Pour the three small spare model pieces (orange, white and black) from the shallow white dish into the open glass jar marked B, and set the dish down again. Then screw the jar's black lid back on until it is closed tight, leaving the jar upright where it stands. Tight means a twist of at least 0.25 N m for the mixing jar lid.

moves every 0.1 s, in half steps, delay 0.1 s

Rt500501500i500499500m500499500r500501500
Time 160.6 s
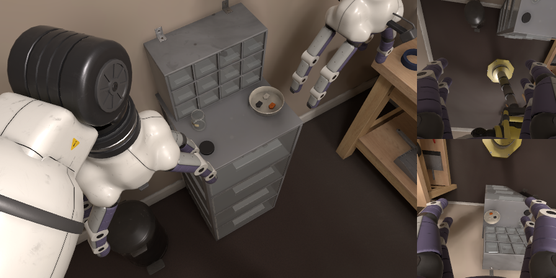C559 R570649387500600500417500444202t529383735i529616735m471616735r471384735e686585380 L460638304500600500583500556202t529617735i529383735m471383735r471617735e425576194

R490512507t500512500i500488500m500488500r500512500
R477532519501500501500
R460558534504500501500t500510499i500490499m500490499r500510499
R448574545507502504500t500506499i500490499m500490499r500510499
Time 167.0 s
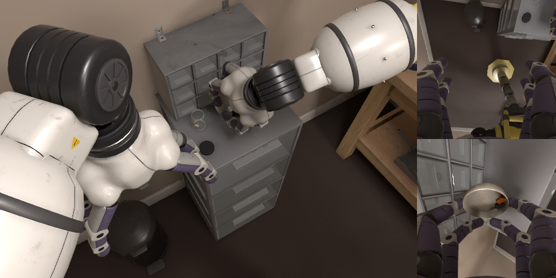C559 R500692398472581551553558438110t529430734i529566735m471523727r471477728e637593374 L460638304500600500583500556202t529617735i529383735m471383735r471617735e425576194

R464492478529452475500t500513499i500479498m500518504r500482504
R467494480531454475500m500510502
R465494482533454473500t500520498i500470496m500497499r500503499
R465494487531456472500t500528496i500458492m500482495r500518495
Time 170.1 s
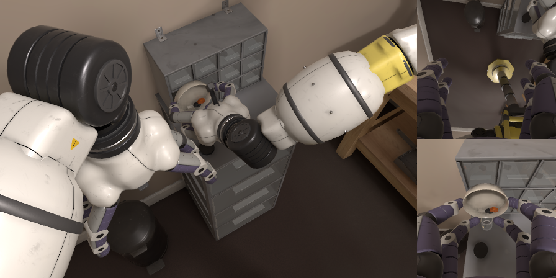C559 R477693400458551575588500548109t529431734i529566735m471533734r471467734e610588355 L460638304500600500583500556202t529617735i529383735m471383735r471617735e425576194

R497518506522500512500e476538505
R500514500517500508500e482538508
R501508499513502507500e488536510
R501506499513502507500e489532509
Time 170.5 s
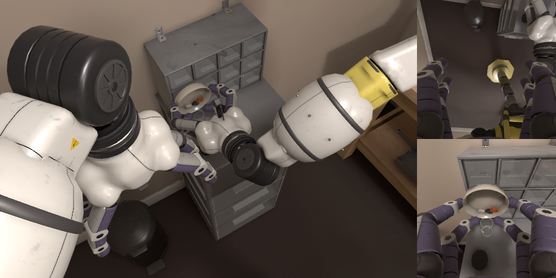C559 R476696401454535582587501549109t529431734i529566735m471533734r471467734e606597357 L460638304500600500583500556202t529617735i529383735m471383735r471617735e425576194

R501504499513500507500
R503504497513500507500
R501504499513500507500
R501506496513500507500
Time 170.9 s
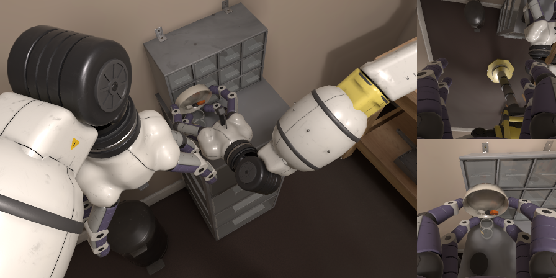C559 R477697401453525585588501548109t529431734i529566735m471533734r471467734e604602358 L460638304500600500583500556202t529617735i529383735m471383735r471617735e425576194

R501504496513502507500
R503502497513502507500
R501502496513500507500
R503504494513500507500
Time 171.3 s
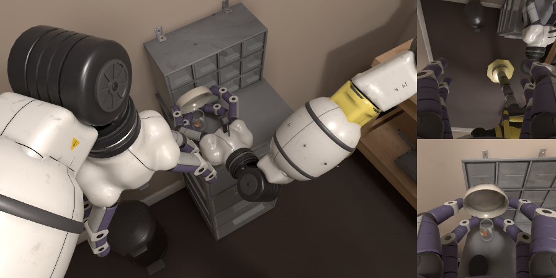C559 R477697400452515587588501548109t529431734i529566735m471533734r471467734e600606356 L460638304500600500583500556202t529617735i529383735m471383735r471617735e425576194

R504506496513502507500
R501504496513500507500
R501502496513500507500e484526496
R503502497510502507500e490532505
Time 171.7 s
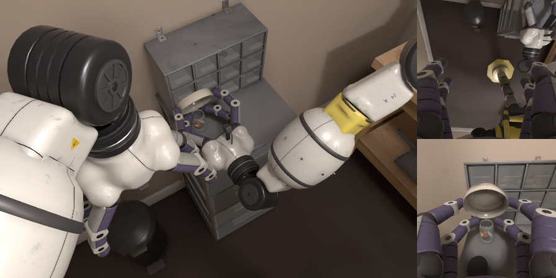C559 R477698399451503587587500549109t529431734i529566735m471533734r471467734e595612354 L460638304500600500583500556202t529617735i529383735m471383735r471617735e425576194

hold
hold
hold
R501500499
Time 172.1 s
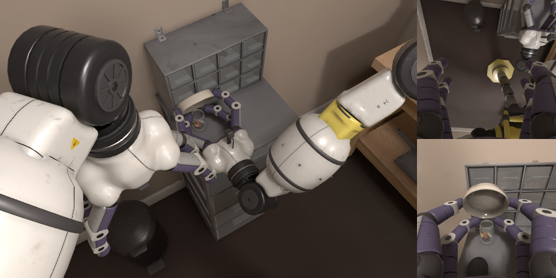C559 R477698399452499588588501548109t529431734i529566735m471533734r471467734e595614355 L460638304500600500583500556202t529617735i529383735m471383735r471617735e425576194

R504498498 Lt500494500i500506500m500506500r500494500
R518484492490500499500 Lt500488500i500512500m500512500r500488500
R535468489477500501500 Lt500489500i500511500m500511500r500489500
R548462489462502509500 Lt500492500i500511500m500511500r500489500
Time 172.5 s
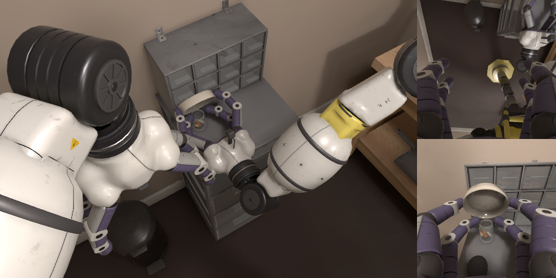C559 R479697398452502588588502548109t529431734i529566735m471533734r471467734e596612356 L460638304500600500583500556193t529610735i529391735m471391735r471609735e425576193

R548472495450506516500 Lt500494500i500511500m500511500r500489500
R541480500446510524500 Lt500495500i500511500m500511500r500489500
R538482503446514526500 Lt500494500i500511500m500511500r500489500
R537482504447518528500e580504552 Lt500493500i500511500m500511500r500489500
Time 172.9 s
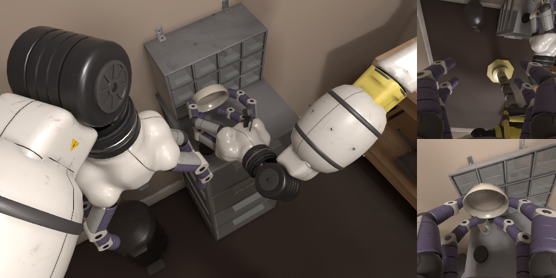C559 R489692396454526585588527539109t529431734i529566735m471533734r471467734e615604368 L460638304500600500583500556168t529599735i529405735m471405735r471595735e425576193

R533484506450520528500e573510545 Lt500492500i500511500m500511500r500489500
R529486510450524528500e563520541 Lt500492500i500511500m500511500r500489500
R529488513453526528500e560524538 Lt500491500i500511500m500511500r500489500
R529488516453530528500e552526535 Lt500491500i500511500m500511500r500489500
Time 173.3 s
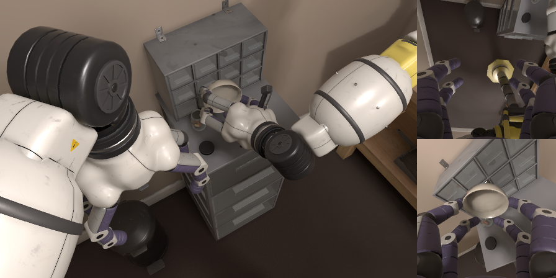C559 R497690396459549577583555509109t529431734i529566735m471533734r471467734e631607378 L460638304500600500583500556144t529589735i529419735m471419735r471581735e425576193

R526490516454532526500e544528529 Lt500491500i500511500m500512500r500489500
R524488522457536526500e535528524 Lt500490500i500512500m500512500r500488500
R524494522459536524500e532530521 Lt500490500i500512500m500512500r500488500
R524494524461540524500e529528519 Lt500490500i500512500m500512500r500488500
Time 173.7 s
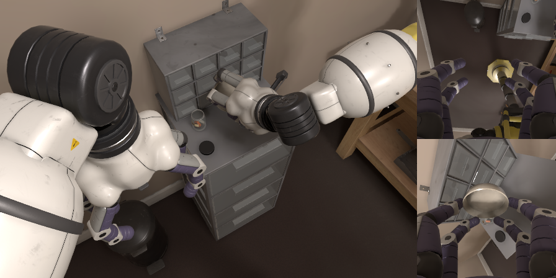C559 R503688399465567566568567468109t529431734i529566735m471533734r471467734e641612385 L460638304500600500583500556118t529577735i529433735m471434735r471567735e425576193

R524496524463542523500e523526516 Lt500490500i500512500m500512500r500488500
R522496526464542521500 Lt500489500i500511500m500511500r500489500
R524500527467544521500 Lt500488500i500505500m500505500r500495500
R527502530470548521500 Lt500488500i500504500m500504500r500496500
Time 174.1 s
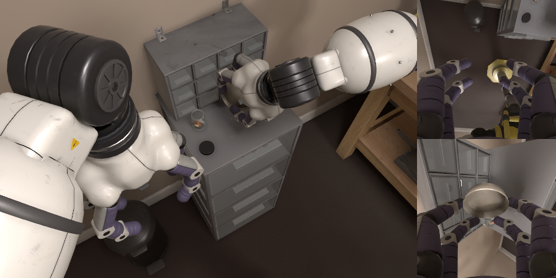C559 R508688404471579554540561432109t529431734i529566735m471533734r471467734e647619389 L460638304500600500583500556089t529563735i529448735m471448735r471552735e425576193

R525506529471548520500 Lt500499500
R525506529474548520500 Lt500494499i500512498m500512498r500488498
R527510530477550519500 Lt500494500i500501500m500501500r500499500
R530512530478552521500 Lt500495500i500498500r500502500
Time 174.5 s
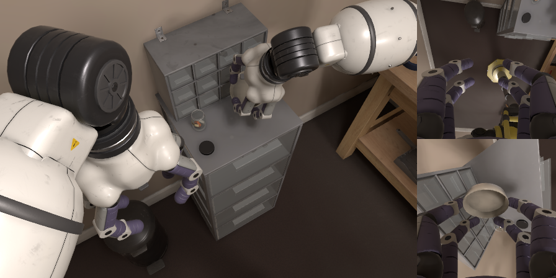C559 R515690411476587543495543410109t529431734i529566735m471533734r471467734e652627392 L460638304500600500583500556070t529552735i529457734m471457734r471543734e425576193

R531514528481552521500e522518509 Lt500498500
R532518527485552522500e529518510 Lt500499500
R534518525487554523500e533526511
R535522524487552523500e536528511
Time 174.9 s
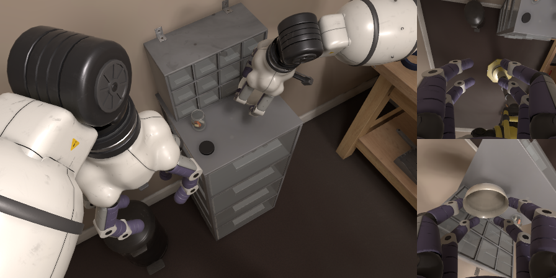C559 R521693416478589540457528414109t529431734i529566735m471533734r471467734e657630394 L460638304500600500583500556070t529548735i529453734m471453735r471547734e425576193

R535528524487550523500e539530511
R534534523488550522500e534534510
R532542521488546519500e533536508
R526558519489534515500e529538507
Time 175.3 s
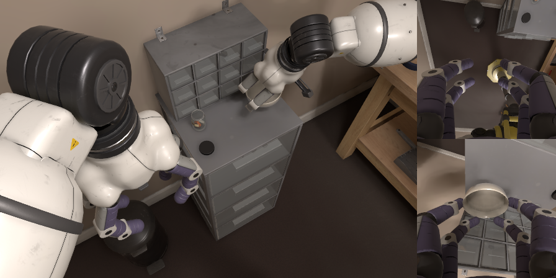C559 R530700422478589540420507440109t529431734i529566735m471533734r471467734e666640397 L460638304500600500583500556070t529548735i529452734m471453735r471548734e425576193

R519568515495518509500
R510568509497508503500
R504558501500502500500
R500530500
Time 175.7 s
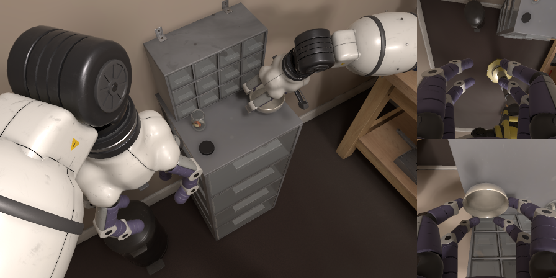C559 R533713424477589539413499451109t529431734i529566735m471533734r471467734e670646397 L460638304500600500583500556070t529548735i529452734m471453735r471548734e425576193

hold
hold
hold
hold
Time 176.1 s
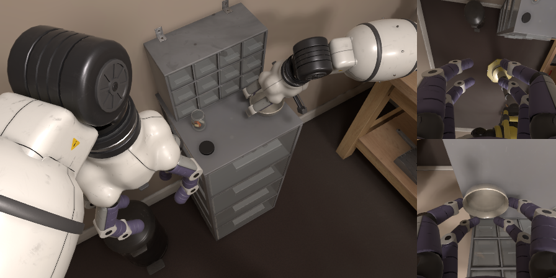C559 R533717425478589540413500451109t529431734i529566735m471533734r471467734e670648397 L460638304500600500583500556070t529548735i529452734m471453735r471548734e425576194

hold
L500500497
R500500500499502501500 L500500497500498497500
L500500494
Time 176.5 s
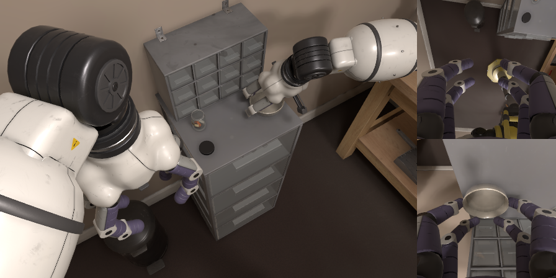C559 R533717425477589540413500451109t529431734i529566735m471533734r471467734e670648397 L460638304500600500583500556070t529548735i529452734m471453735r471548734e425576193

R500500500500500500500 L500502492500496497500e500498489
L500502489501496496500e501496484
L500500489500494494500e499498483
L499502486498494493500e499500483
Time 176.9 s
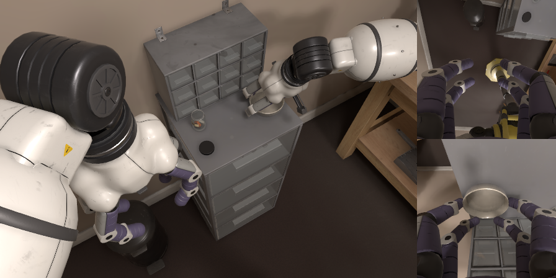C559 R533717425477589540413499452109t529431734i529566735m471533734r471467734e670648397 L460638302503600500582498558070t529548735i529452734m471453735r471548734e425576191

L501502484500494492500e499502480
L502502483500492492500e498502476
L501500482500492492500e499502475
L501502482501490490500e499502472
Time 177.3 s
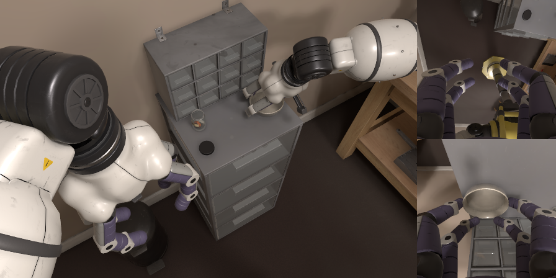C559 R533717425477589540413499452109t529431734i529566735m471533734r471467734e670648397 L461638299508600500578493562070t529548735i529452734m471453735r471548734e424576187

L503502479500490489500e499504469
L502500477498490487500e499502469
L505500477499488486500e499504466
L505500477501486484500e497506462
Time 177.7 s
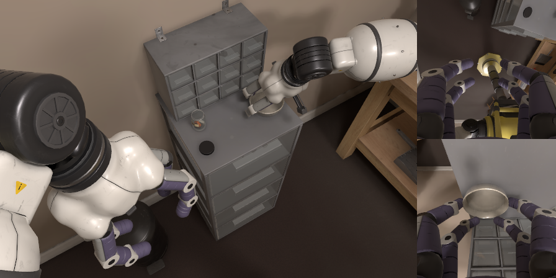C559 R533717424477589540413499452109t529431734i529566735m471533734r471467734e670648397 L462639294516599501572487568070t529548735i529452734m471453735r471548734e424577180

L506500476501486484500e497508462
L507498477499486483500e497510462
L509498476499486480500e498512460
L509498476500486479500e498512458
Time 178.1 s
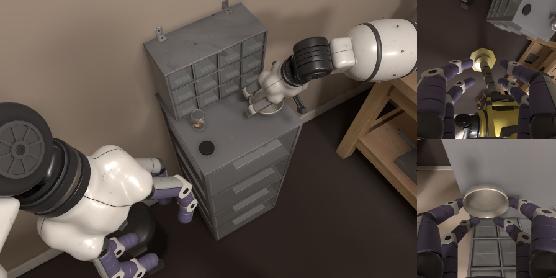C559 R533717425477589540413499451109t529431734i529566735m471533734r471467734e670648397 L464638290528596504562479575070t529548735i529452734m471453735r471548734e423578171

L510496477500484479500e498514458
L510494477499484477500e498516458
L512494478499484475500e497520456
L512490478500484473500e498522455
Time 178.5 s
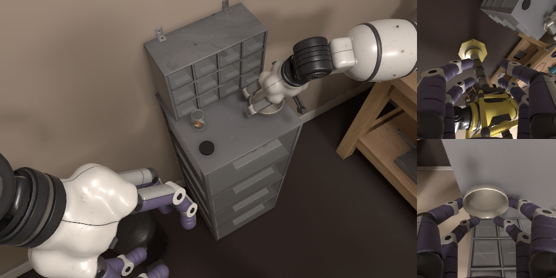C559 R533717425477589540413499451109t529431734i529566735m471533734r471467734e670648397 L467638285542590509549469582070t529548735i529452734m471453735r471548734e423582161

L513488480500484473500e498524455
L515486481499482472500e497528453
L515484484500482470500e495530455
L515482484500482467500e495532455
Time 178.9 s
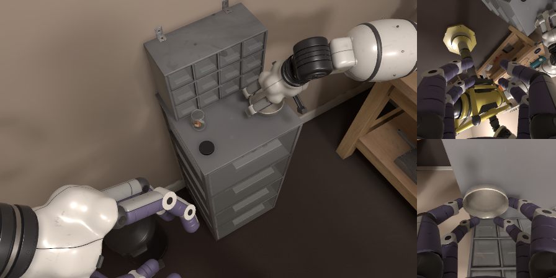C559 R533717425477589540413499452109t529431734i529566735m471533734r471467734e670648397 L471634280560578517527460588070t529548735i529452734m471453735r471548734e422589149

L514480485499482466500e495536458
L512478487499484466500e495538461
L512474490498484463500e495542461
L511472491498484463500e494544462
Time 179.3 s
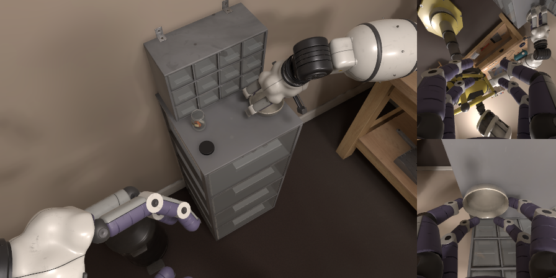C559 R533717425477589540413499452109t529431734i529566735m471533734r471467734e670648397 L474629278573564524507457590070t529548735i529452734m471453735r471548734e421595141

L508470494498484460500e494546462
L505468494498486460500e493548466
L501466496498488458500e492554471
L500464497497488456500e492556473
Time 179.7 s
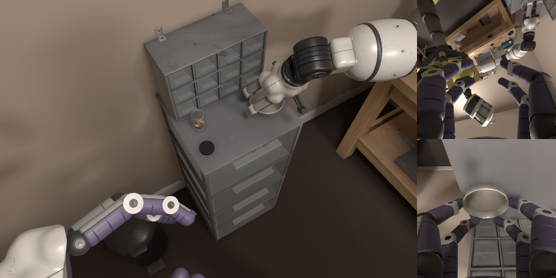C559 R533717425477589540413499452109t529431734i529566735m471533734r471467734e670648397 L477621277585541533484460590070t529548735i529452734m471453735r471548734e420605133

L499462499495488455500e492558476
L494462500495490455500e491558481
L492462503495492455500e489560485
L487462505494494454500e488562489
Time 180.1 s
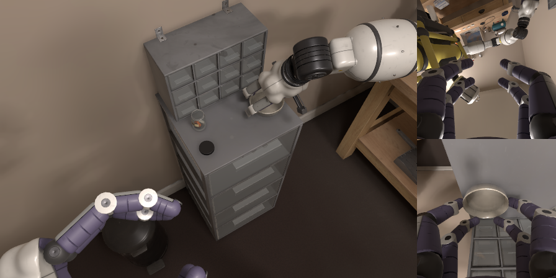C559 R533717425477589540413499452109t529431734i529566735m471533734r471467734e670648397 L476611277591510541462474589070t529548735i529452734m471453735r471548734e418619127

L483464506492496452500e487566493
L482466508492496452500e488568495
L479468511492498452500e489566498
L477468514491500451500e487564505
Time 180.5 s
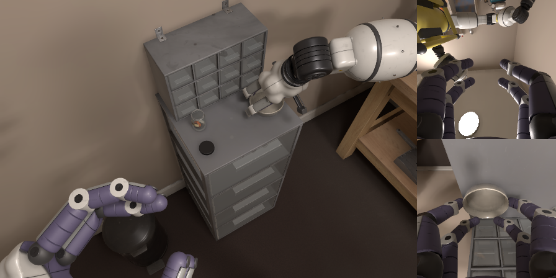C559 R533717425477589540413499452109t529431734i529566735m471533734r471467734e670648397 L473602278588485544454492589070t529548735i529452734m471453735r471548734e417629125

L475472518489502450500e486564512
L475478521488506451500e486560515
L474482525488506451500e484556521
L472484528487508452500
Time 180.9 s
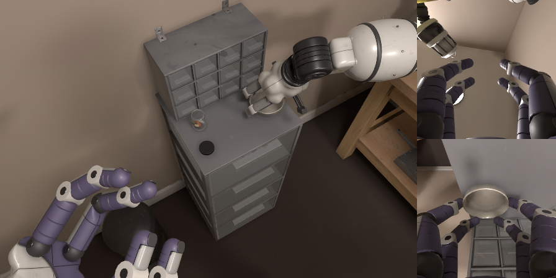C559 R533717425477589540413499452109t529431734i529566735m471533734r471467734e670648397 L468595282579458545458516589070t529548735i529452734m471453735r471548734e414643128

L474486528487510452500
L476492532485512454500
L476496535484514453500
L473500538484514455500e490522526
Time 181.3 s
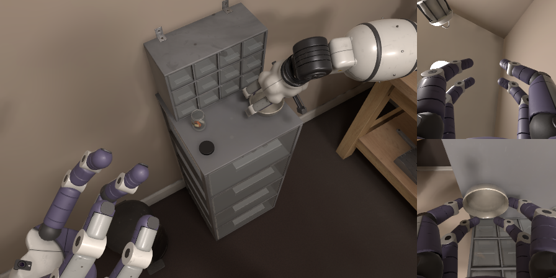C559 R533717425477589540412499452109t529431734i529566735m471533734r471467734e670648397 L461591288564438545475538589070t529548735i529452734m471453735r471548734e411656134

L473502538484514455500e490498523
R501498499 L474506544481516453500e490504526
L468516555478520444500e487516535
L470518557479518451500e489516533
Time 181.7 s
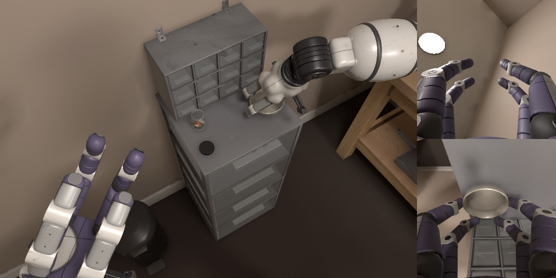C559 R533717424478589540412500452109t529431734i529566735m471533734r471467734e670648397 L456590296548426546499552585070t529548735i529452734m471453735r471548734e409661139

L480522552481516458500e490512532
L484526550481514461500e491508530
L485534554478514461500e493506529
L490538556477516463500e494508530
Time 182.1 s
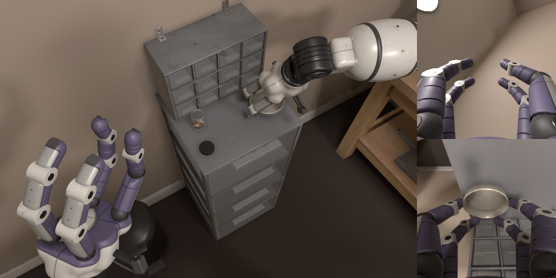C559 R533716424477589540412499452109t529431734i529566735m471533734r471467734e670648397 L449595308529420552530559575070t529548735i529452734m471453735r471548734e406665148

L497542557479516464500e491504530
L500548559477516466500e491498530
L503550559476514467500e493498529
L508552556476514470500e494498530
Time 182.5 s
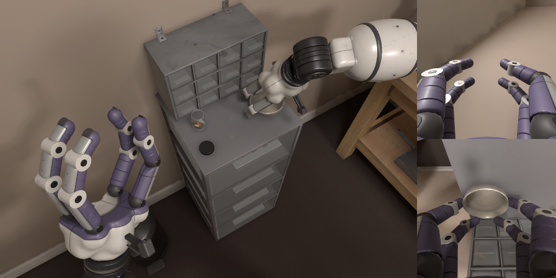C559 R533717424478589540412500452109t529431734i529566735m471533734r471467734e670648397 L448604322515423562555558560070t529548735i529452734m471453735r471548734e404666156

L514558556476516470500e493494529
L515560555475514471500e494490527
L519560553475514474500e494490527
L523560549476514476500e494490527
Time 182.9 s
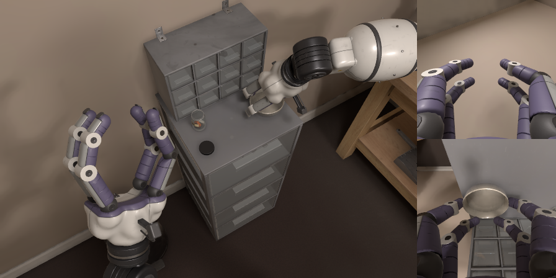C559 R533717425478589540412500452109t529431734i529566735m471533734r471467734e670648397 L450617335505432573574552543070t529548735i529452734m471453735r471548734e403666164

L525564544476512476500e494488524
L526566543475512477500e495484526
L529566540474512479500e495480523
L531566537475512480500e495482523
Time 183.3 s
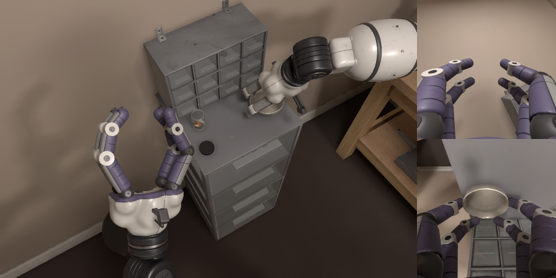C559 R533716424477589540412499452109t529431734i529566735m471533734r471467734e670648397 L455631345501444583587542527070t529548735i529452734m471453735r471548734e402664171

L533566533475510480500e495486520
L529564527475510483500e498482520
L529564524475510483500e498478520
L529566521477508484500e498478523
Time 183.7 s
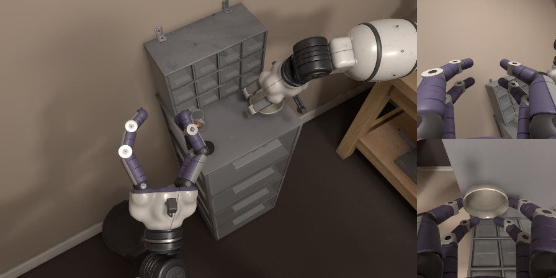C559 R533716424477589540412499452109t529431734i529566735m471533734r471467734e670648397 L462646353501458591594532514070t529548735i529452734m471453735r471548734e401661177

L529564519477508487500e500480521
R500500500 L529560513477508487500e499478516
L526558510478506485500e498480514
L523554507480506487500e501480517
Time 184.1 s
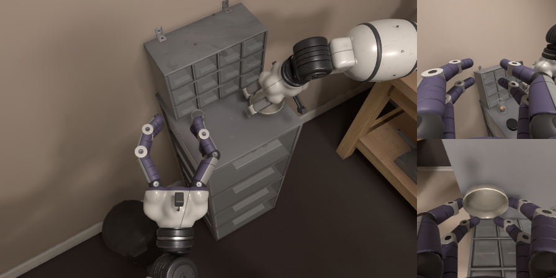C559 R533717424477589540412499452109t529431734i529566735m471533734r471467734e670648397 L468661357503473596598522504070t529548735i529452734m471453735r471548734e400658182

L522554506480506490500e501478514
L520548505481504491500e499480513
L520548502483504492500e499480513
L518548501483504492500e499480510
